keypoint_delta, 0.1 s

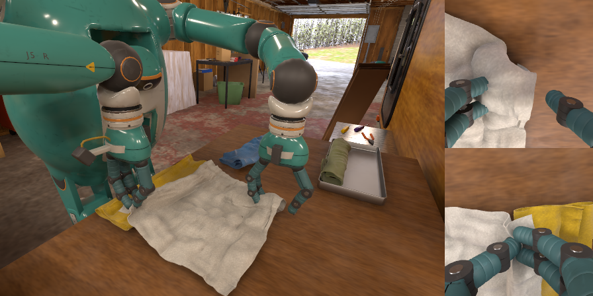R -155 274 367, -1 100 0, -84 -1 54, 0, tips 0 -6 145, 12 3 146, -12 4 146. L 117 291 395, 0 100 -1, 85 -1 -53, 52, tips 0 35 145, 12 -34 147, -12 -34 147. Base. Camera 1138, 1 41 91, 100 -3 0

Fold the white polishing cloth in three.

Rt500529481i500479487m500479487 L498500501493500506509500495t500495500i500505500m500505500 B500500500
